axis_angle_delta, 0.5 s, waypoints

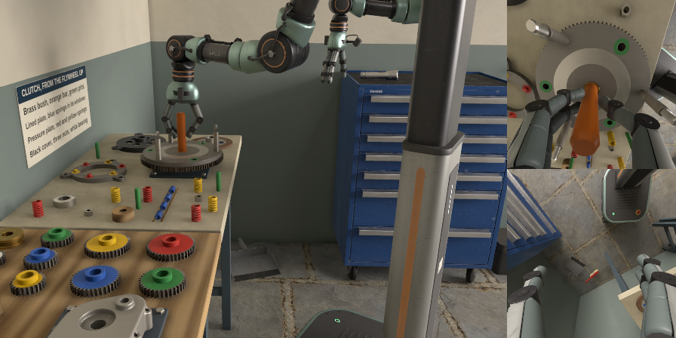R 301 -339 227, 0 0 -100, 0 100 0, 126, tips 0 -75 146, 12 74 147, -12 74 147. L 531 198 109, 3 4 -100, -86 -51 -5, 20, tips 0 18 144, 12 -18 145, -12 -20 146. Base. Camera -346 1207 455, 51 -80 -32, -84 -54 1

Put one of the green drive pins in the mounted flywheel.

right position: 0.0 0.0 0.0; thumb: 0.0 0.0 0.0; index: 0.0 0.0 0.0; middle: 0.0 0.0 0.0
left position: 0.0 0.1 7.8; rotation: 0.06 1.00 -0.04 0.1; gripper: 2.4; thumb: 0.0 0.2 0.2; index: 0.0 -0.2 0.2; middle: 0.0 0.0 0.1
base: 0.0 0.0 0.0
